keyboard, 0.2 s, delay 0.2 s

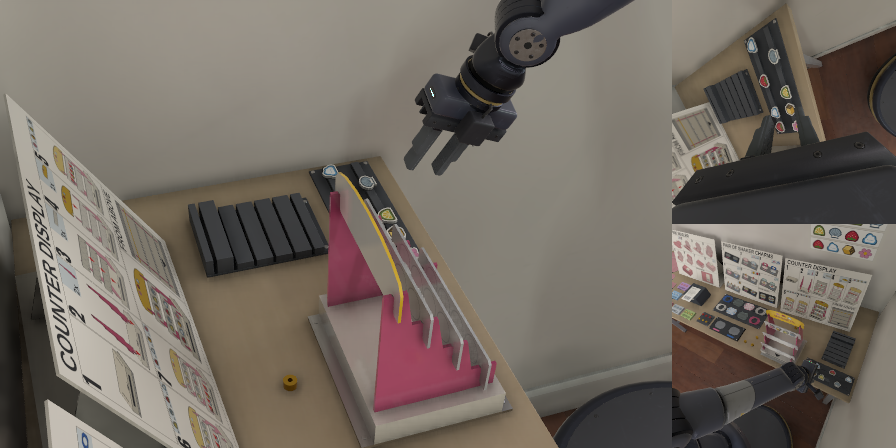R 133 671 919, -41 91 9, 89 38 26, 32. Base. Camera 788, 2 65 76, 100 -3 0

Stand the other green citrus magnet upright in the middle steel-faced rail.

> a15 f22 w4 k2 q1 l8
